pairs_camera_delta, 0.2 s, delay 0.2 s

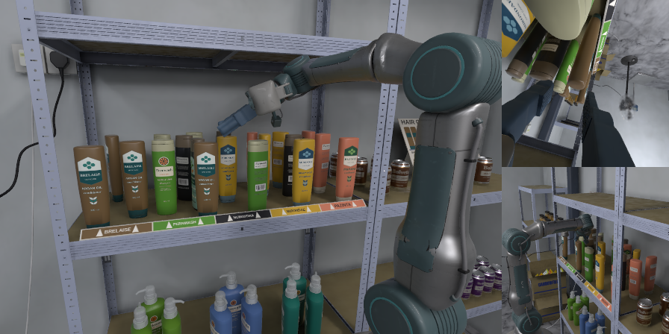R -71 -98 724, -82 58 0, 15 22 -96, 52. Base. Camera 1333, 1 -98 -22

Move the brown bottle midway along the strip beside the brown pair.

position x=-32 y=+38 z=+4 rotation rx=+1.2 ry=+2.7 rz=-7.7 | base forward=+0 left=+0 turn_left=+0.0
